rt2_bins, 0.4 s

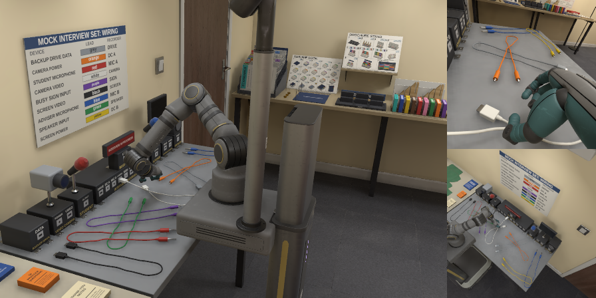R 450 -136 59, 45 -31 -84, -57 -82 0, 17, tips 14 19 90, 14 60 92, 5 37 63. Base. Camera -336 1226 806, 31 -88 -36, -94 -34 4

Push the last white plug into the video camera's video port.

0 130 125 126 128 128 128 200 128 128 128 128 128 128 128 128 128 128 128 128
